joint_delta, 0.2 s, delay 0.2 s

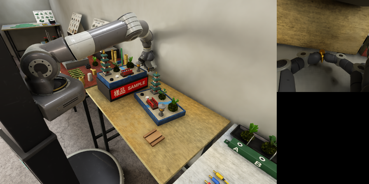R joints 32 73 56 66 -85 73 -73, 794 -75 63, 14 -4 -99, 23 97 0, 7, tips 0 -18 158, 30 109 169, 0 12 161, -30 108 169. Torso joints 782. Base. Camera -175 -585 581, 70 44 -56, 54 -84 0

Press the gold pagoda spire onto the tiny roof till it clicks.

R619421528611528508483493t500520487i500490505m500468476r500490505 B500500500
